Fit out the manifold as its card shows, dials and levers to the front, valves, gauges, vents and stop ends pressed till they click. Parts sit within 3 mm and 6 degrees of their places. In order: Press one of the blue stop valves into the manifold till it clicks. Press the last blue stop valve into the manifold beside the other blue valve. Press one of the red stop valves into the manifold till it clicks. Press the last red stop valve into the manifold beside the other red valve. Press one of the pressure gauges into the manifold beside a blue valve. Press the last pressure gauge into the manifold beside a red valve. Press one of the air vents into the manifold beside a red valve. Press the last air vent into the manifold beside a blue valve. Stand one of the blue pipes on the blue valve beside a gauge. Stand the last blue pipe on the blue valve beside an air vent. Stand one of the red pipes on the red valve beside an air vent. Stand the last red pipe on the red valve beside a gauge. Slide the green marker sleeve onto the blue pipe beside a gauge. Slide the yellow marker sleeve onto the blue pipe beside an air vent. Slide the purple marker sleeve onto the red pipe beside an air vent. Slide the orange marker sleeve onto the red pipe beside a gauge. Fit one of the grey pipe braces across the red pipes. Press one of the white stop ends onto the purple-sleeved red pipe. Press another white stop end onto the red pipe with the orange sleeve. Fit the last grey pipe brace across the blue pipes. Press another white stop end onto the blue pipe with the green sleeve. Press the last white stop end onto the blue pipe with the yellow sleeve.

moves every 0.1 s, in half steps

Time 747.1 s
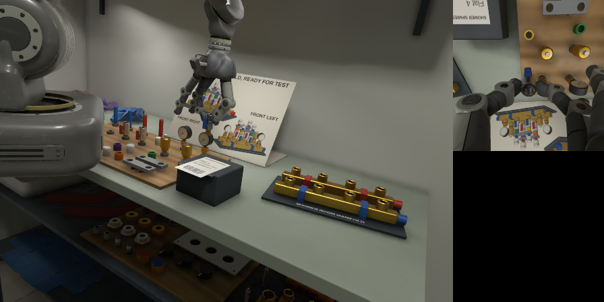C518 R496544469497600501421497561018t500479675i530596676m500520677r470596676e465417396

R590502446500498498500
R590502444498496498500
R590500444498496500500
R592500446
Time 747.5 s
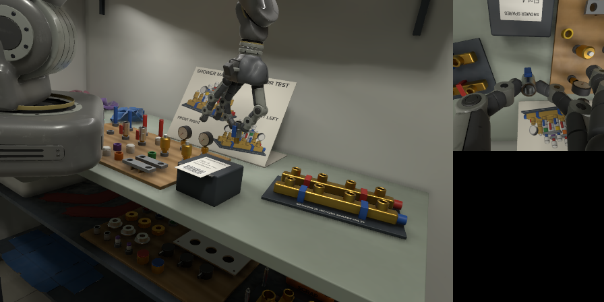C518 R516544457497600500419497559018t500479675i530596676m500520677r470596676e471419391

R592502446500498500500
R590502446
R590502444500498500500
R590502444498496498500
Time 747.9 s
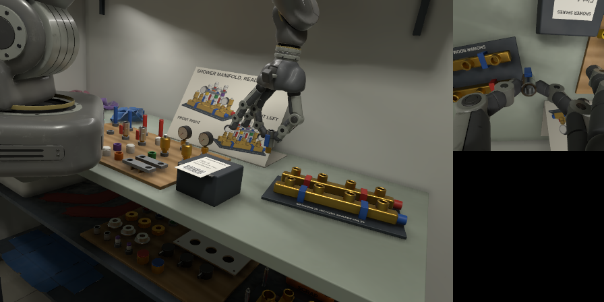C518 R536545445496600500418497557018t500479675i530596676m500520677r470596676e479423385

R590502446
R590502446500498500500
R590502446500498500500
R590504446e544534477
